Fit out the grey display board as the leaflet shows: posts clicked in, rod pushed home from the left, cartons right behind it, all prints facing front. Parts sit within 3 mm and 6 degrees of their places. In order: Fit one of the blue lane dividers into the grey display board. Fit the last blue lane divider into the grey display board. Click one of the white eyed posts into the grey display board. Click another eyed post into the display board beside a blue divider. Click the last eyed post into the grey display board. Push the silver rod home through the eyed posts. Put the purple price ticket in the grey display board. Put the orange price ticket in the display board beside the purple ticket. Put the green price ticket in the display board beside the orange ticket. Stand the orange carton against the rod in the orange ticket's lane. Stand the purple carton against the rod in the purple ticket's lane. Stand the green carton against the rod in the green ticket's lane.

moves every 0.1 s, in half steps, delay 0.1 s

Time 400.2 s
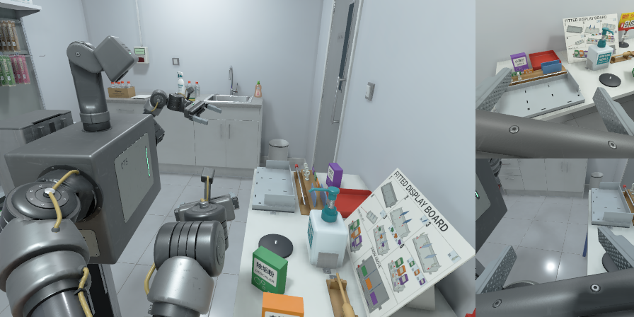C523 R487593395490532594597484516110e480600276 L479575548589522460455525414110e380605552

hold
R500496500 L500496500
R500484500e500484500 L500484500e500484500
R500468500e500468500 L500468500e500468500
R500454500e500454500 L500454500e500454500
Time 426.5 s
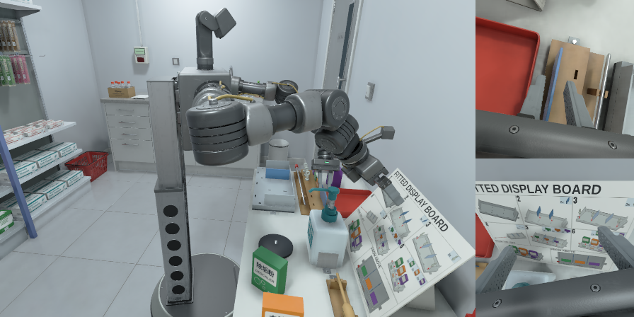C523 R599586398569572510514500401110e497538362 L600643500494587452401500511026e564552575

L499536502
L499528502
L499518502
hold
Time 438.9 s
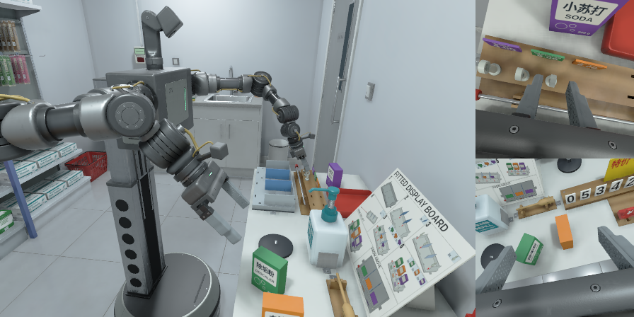C523 R509586363569572488483500401110e401538359 L595641553547588495488500401032e535544600

L506514500
L508530501
L510544501
L510550501
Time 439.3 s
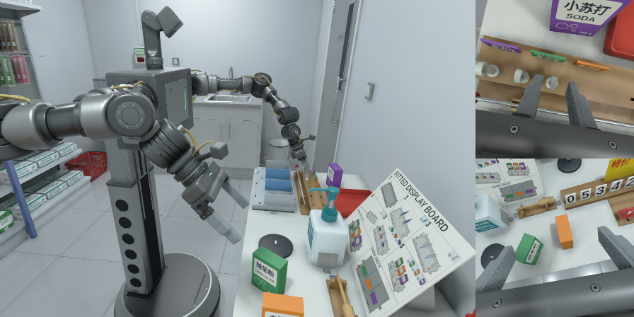C523 R509586363569572488483500401110e401538359 L595643553547588495488500401032e535547599

L506546502
L502536500e496536502
L500520500
hold
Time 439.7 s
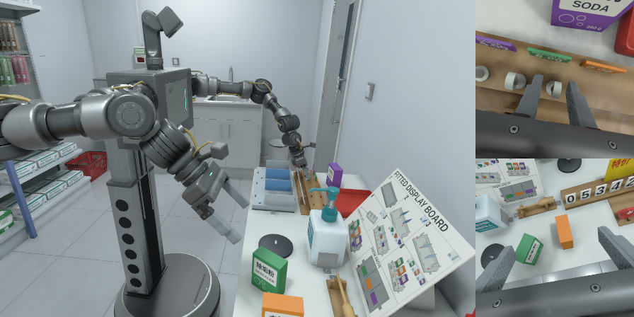C523 R509586363569572488483500401110e401538359 L597653553547588495488500401032e535554597

hold
L500500500500500500468
hold
hold
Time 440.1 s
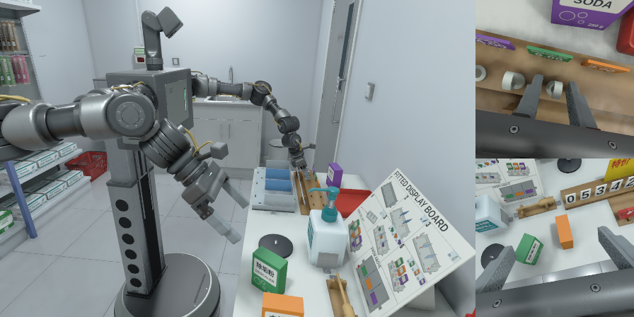C523 R509586363569572488483500401110e401538359 L597654553547588495488500401032e535556597

hold
hold
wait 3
L498486500
L498468500
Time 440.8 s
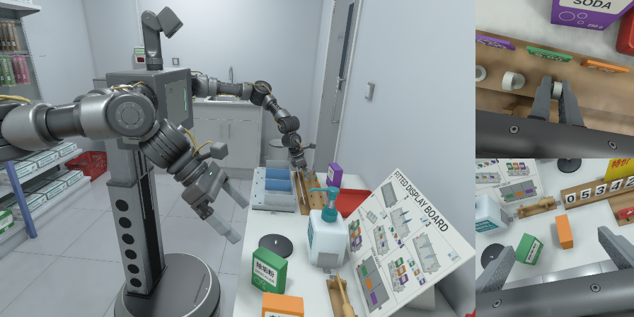C523 R509586363569572489483500401110e401538359 L597654553547588495488500401011e535555597

L500444500
L498432500
L492422495
L483424487
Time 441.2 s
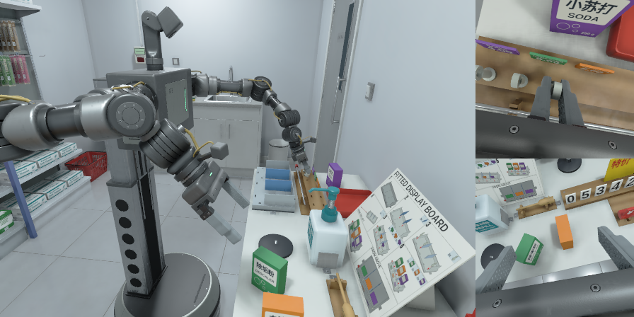C523 R509586363569572488483500401110e401538359 L597646553547588495488500401011e535549600

L462442467
L439464448
L424484433e504480466
L419494428e507488452
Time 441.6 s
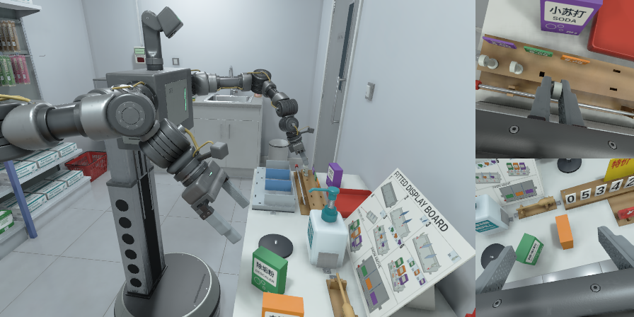C523 R509586363569572488483500401110e401538359 L589632547547588495488500401011e535541600

L415500426e508494442
L413502426e506500436
L415498426e505498428
L415502428e501500422
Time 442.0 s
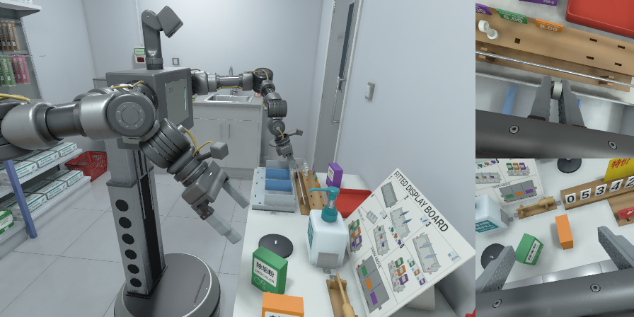C523 R509586363569572489483500401110e401538359 L574631534547588495488500401011e536539589

L415498428e500500410
L415498426500500500500e495496401
L415500426e485480389
L415500426e474464376
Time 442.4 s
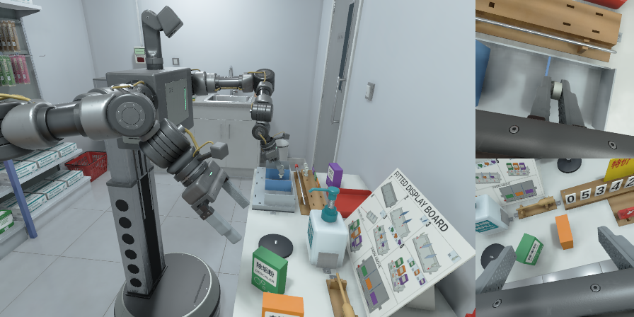C523 R509586363569572488483500401110e401538359 L555631517547588494488500401011e536539571

L414500430e466462379
L418500430e461482387
L430514441
L447528450
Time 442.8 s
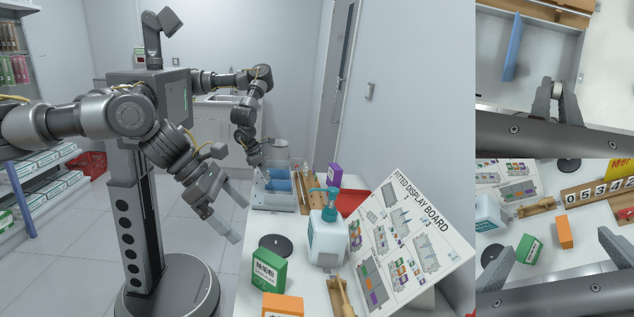C523 R509586363569572488483500401110e401538359 L537631502547588494488500401011e530533547

L476550470
L499564486
L508562497e504562504
L508548501
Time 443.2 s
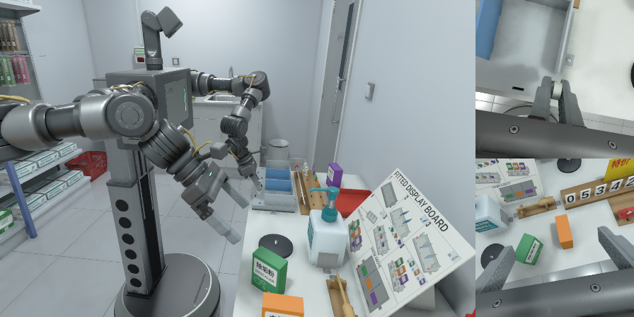C523 R509586363569572489483500401110e401538359 L530638495547588495488500401011e526541537

L504526502
hold
hold
hold
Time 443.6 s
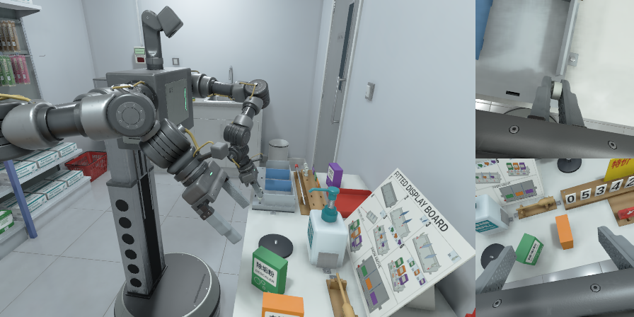C523 R509586363569572488483500401110e401538359 L532647495547588494488500401011e527548538

L502508500
L502516500
L500520500
L500518500
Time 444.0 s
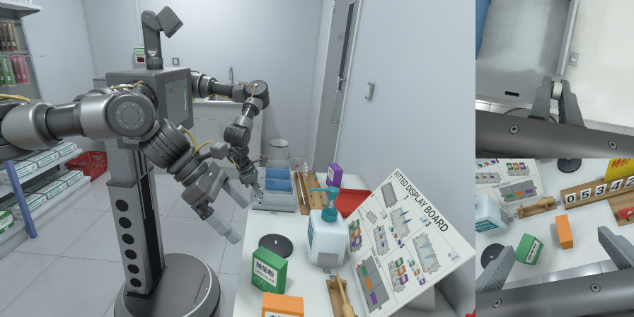C523 R509586363569572488483500401110e401538359 L532648495547588494488500401011e527549538

L500520500
L500524500
L500524500
L500524502
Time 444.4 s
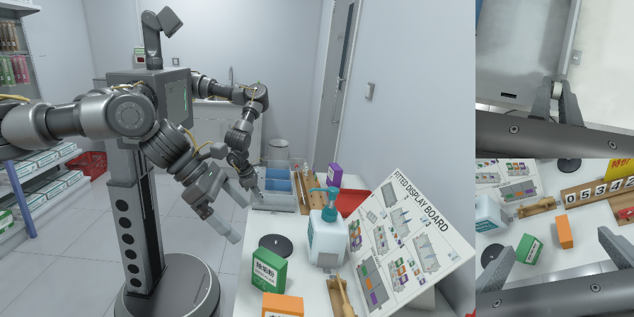C523 R509586363569572488483500401110e401538359 L532653494547588494488500401011e526553538

hold
L500524500
hold
hold
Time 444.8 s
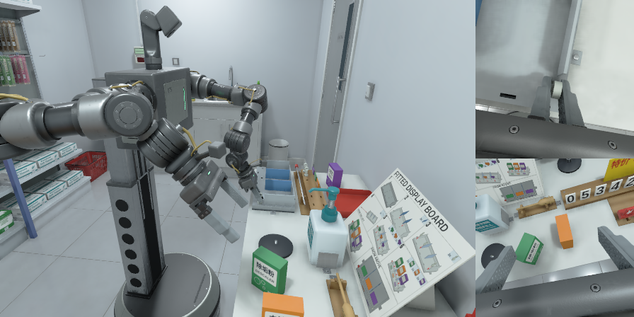C523 R508585363569572488483500401110e401538359 L532653495548587494488500401011e526554537

L500516500
L500510500
L500502500
L498496500
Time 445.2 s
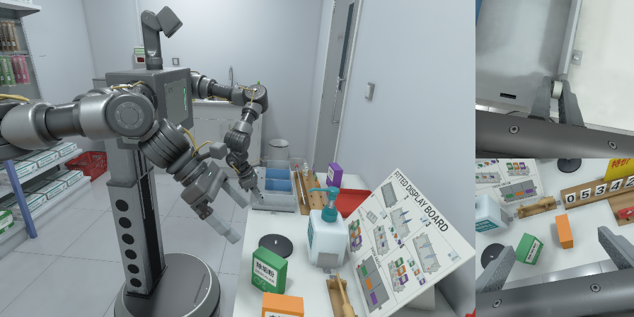C523 R509586363569572488483500401110e401538359 L532653495548588494488500401011e526553537

hold
hold
hold
hold
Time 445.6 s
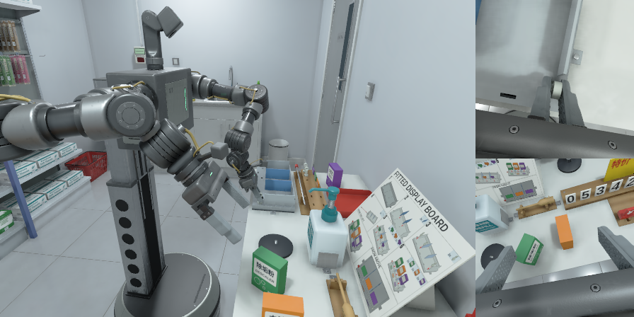C523 R509586363569572488483500401110e401538359 L532653495547588494488500401012e526553538

hold
L498496500500500500515
hold
hold
hold
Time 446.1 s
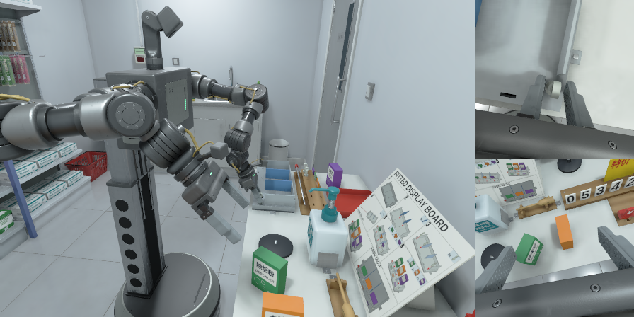C523 R509586363569572489483500401110e401538359 L532652494547588495488500401027e526553537

hold
L502500502
hold
hold
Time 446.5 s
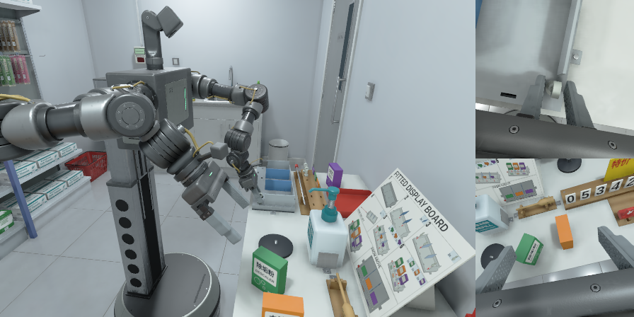C523 R509586363569572488483500401110e401538359 L532652495547588495488500401027e526553538

hold
L496484500
L494466502
L492444501
L496432504500500500506
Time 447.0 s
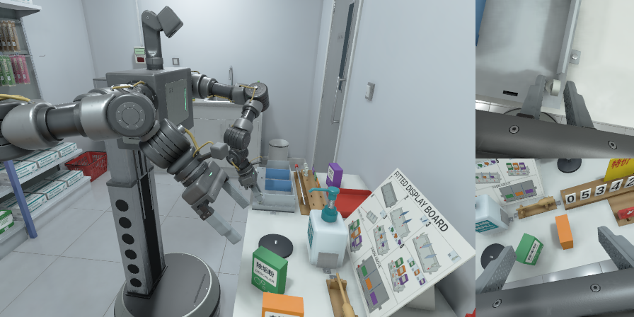C523 R509586363569572489483500401110e401538359 L531649495547588494488500401027e526550538

L507438513
L524456530
L547476553e524468558
L563490572
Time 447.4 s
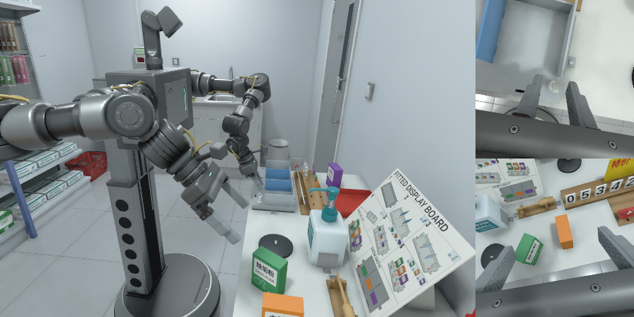C523 R509586363569572489483500401110e401538359 L533637497547588494488500401033e528541541

L573496581
L575500585
L575500585
L573500583
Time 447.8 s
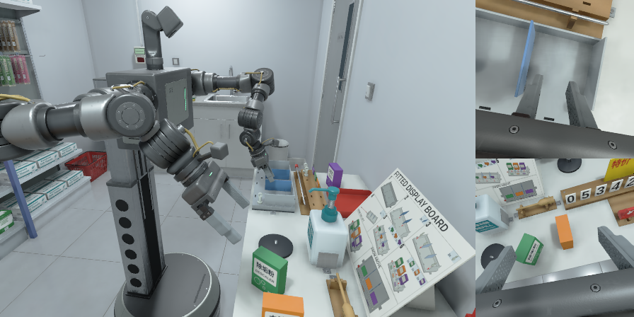C523 R509586363569572489484500401110e401538359 L547636513547588494488500401033e535538561

L573500583
L573500583e502492596
L573500585
L575498585
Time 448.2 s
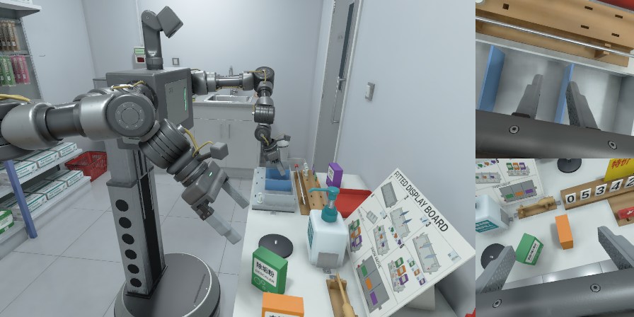C523 R509586363569572489483500401110e401538359 L560636528547588495488500401033e537537582

L573500583
L573500583
L573500583e485520577
L573500583
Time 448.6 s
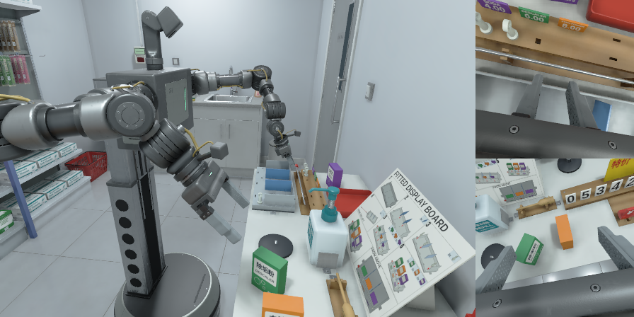C523 R509586363569572489483500401110e401538359 L577636547547588495488500401033e534537600

L571508577
L568516565
L551524541
L533524518
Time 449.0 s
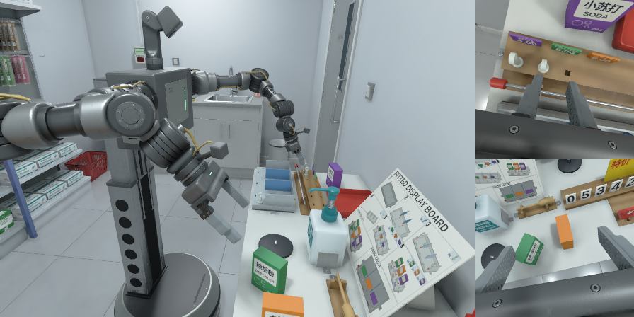C523 R509586364569572488483500401110e401538359 L592637563547588494488500401033e532541611

L516518503
hold
hold
hold
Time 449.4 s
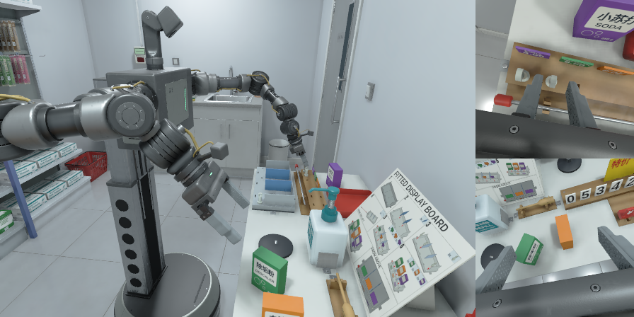C523 R509586363569572488483500401110e401538359 L596641565547588494488500401033e532544610

hold
L504516500
L510532501
L510546501
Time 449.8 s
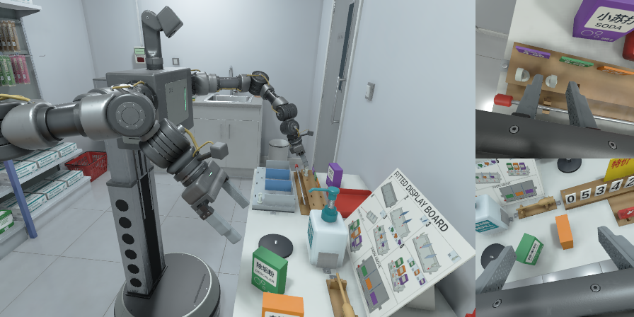C523 R509586363569572488483500401110e401538359 L596642565547588494488500401033e532545610

L510548501
L506546500
L502536500
L500520500
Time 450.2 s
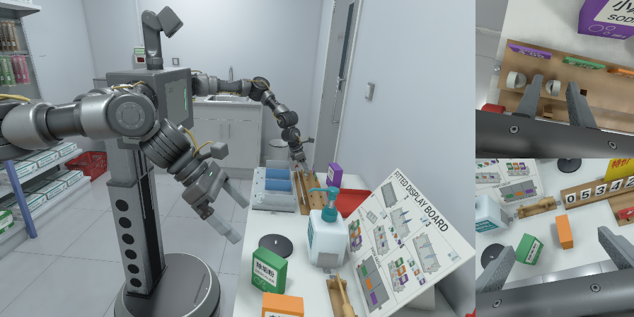C523 R509586363569572488483500401110e401538359 L598650565547588494488500401033e533552607

hold
hold
L500498500500500500468
hold
hold
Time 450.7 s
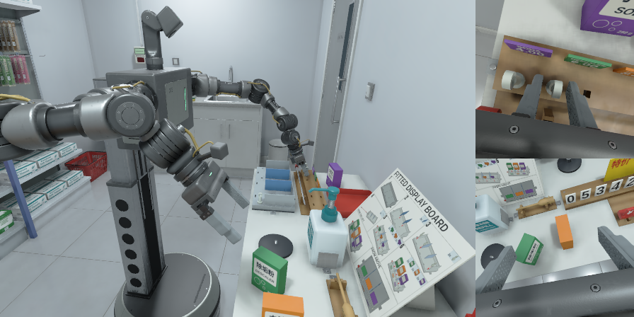C523 R509586363569572488483500401110e401538359 L598654565547588494488500401033e533554606

hold
hold
hold
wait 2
L500486500
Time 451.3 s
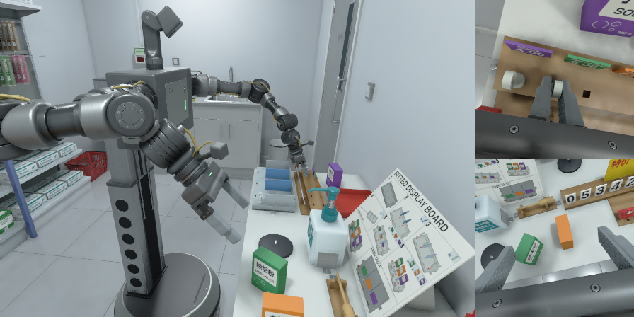C523 R509586363569572488483500401110e401538359 L598654565547588494488500401011e533554606

L498468500
L500446500
L498434502
L492424499
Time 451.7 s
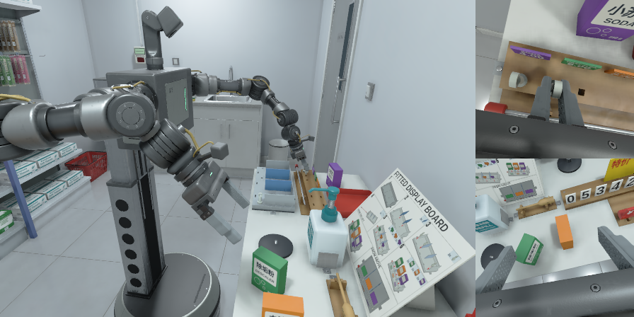C523 R509586363569572488483500401110e401538359 L598646565547588494488500401011e533550608

L480424497
L454440493
L427462489
L407482486
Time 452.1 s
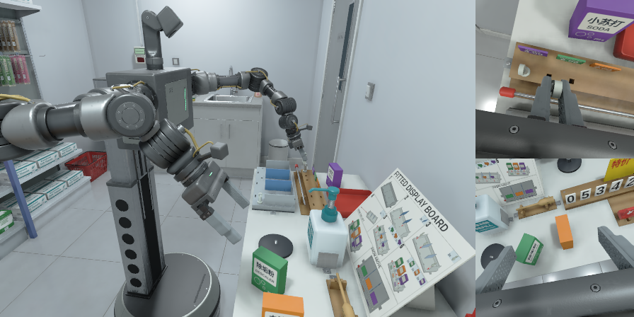C523 R509586363569572489483500401110e401538359 L592633564547588494488500401011e531540613

L395494485
L391500483e495488508
L391500483e500486496
L391502483
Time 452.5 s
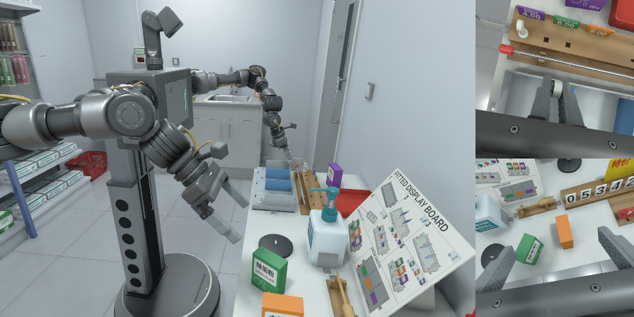C523 R509586363569572488483500401110e401538359 L571631561547588494488500401011e529537617

L391500483
L391502483
L395504483
L415516484e523502427
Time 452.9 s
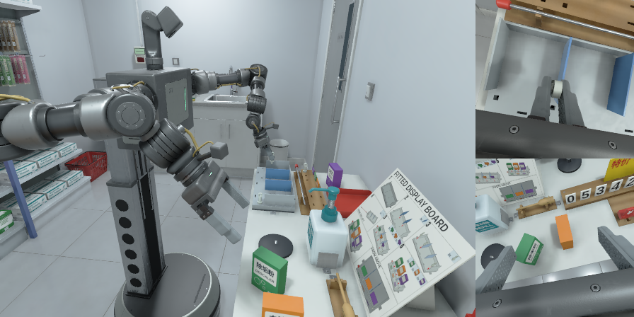C523 R509586363569572488483500401110e401538359 L551631558547588494488500401011e531536613

L437532488
L468554492
L492568495
L506562500
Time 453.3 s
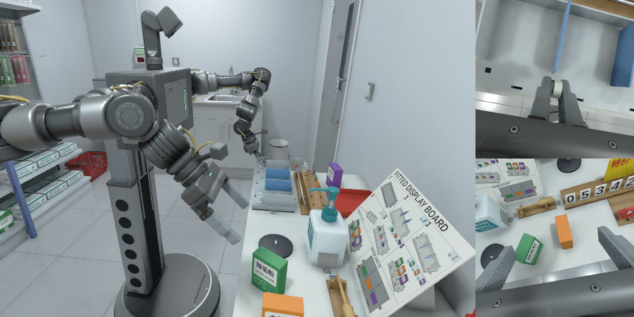C523 R509586363569572489483500401110e401538359 L537639555547588495488500401011e534540601

L508544503
L504524500
hold
hold
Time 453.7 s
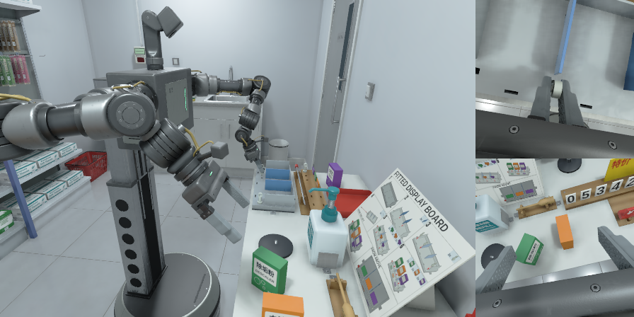C523 R509586363569572488483500401110e401538359 L539647555547588494488500401011e534550603

hold
L500508502
L502516502
L502520500
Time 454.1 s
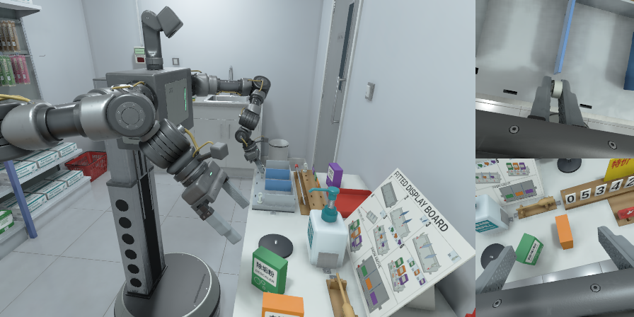C523 R509586363569572489483500401110e401538359 L539647555547588494488500401011e534550603

L500520498e495526508
L500522500e493532516
L500524502e489536515
L500524500e491532511
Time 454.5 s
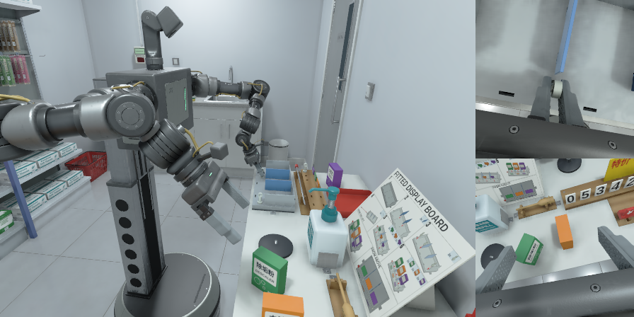C523 R509586363569572489483500401110e401538359 L539652555547588495488500401011e533555605

L498524500e493526508
L500524502500500500500e494520504
hold
hold
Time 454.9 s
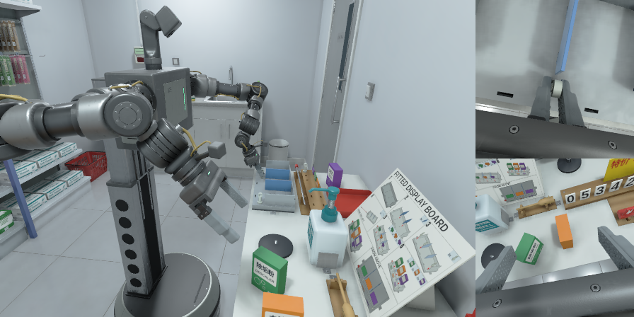C523 R508585363569572489483500401110e401538359 L539653555549587494488500401011e532559607

hold
L500518502
L500510502
L500504500
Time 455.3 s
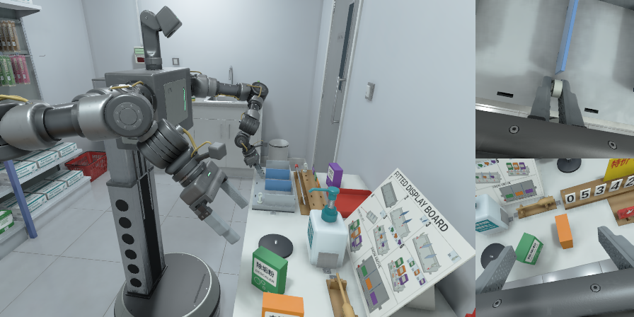C523 R508586363569572489483500401110e401538359 L539653555549587494488500401011e532559607

L500498500
L500496500
hold
hold
hold
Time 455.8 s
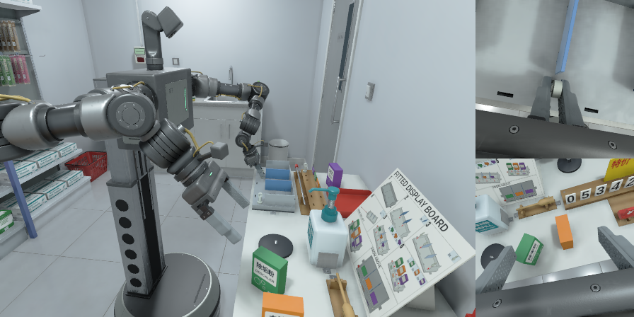C523 R509586363569572488483500401110e401538359 L539653555547588494488500401011e532558606

L500496500500500500515
hold
hold
hold
hold
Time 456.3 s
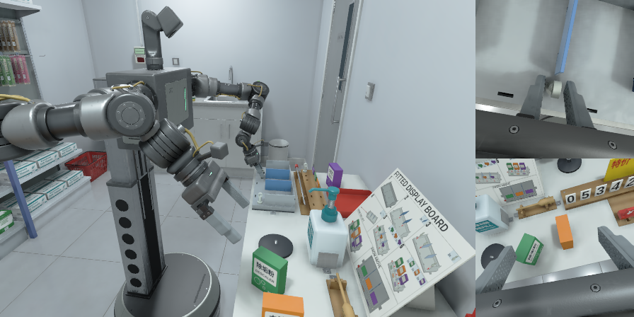C523 R509586363569572489483500401110e401538359 L539652555547588494488500401026e532558607

hold
L496484502
L492464501
L492442501
L496434502500500500506
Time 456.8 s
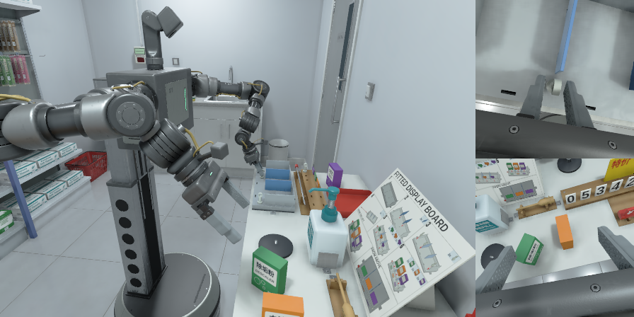C523 R509586363569572488483500401110e401538359 L538649555547588494488500401026e533555606

L516438507
L537456514
L566476528e479474569
L588490538
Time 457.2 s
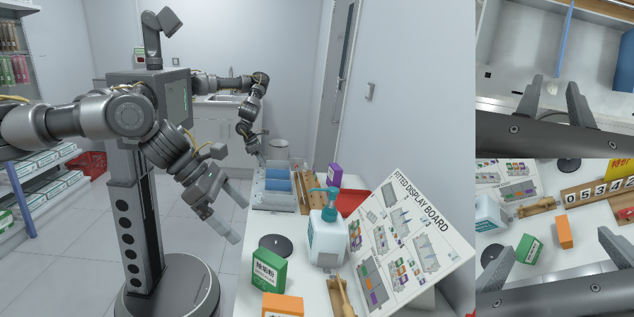C523 R509586363569572489483500401110e401538359 L541637557547588494488500401032e533545608

L604496541
L606500541500500500500
L605500543
L606500541e486502525
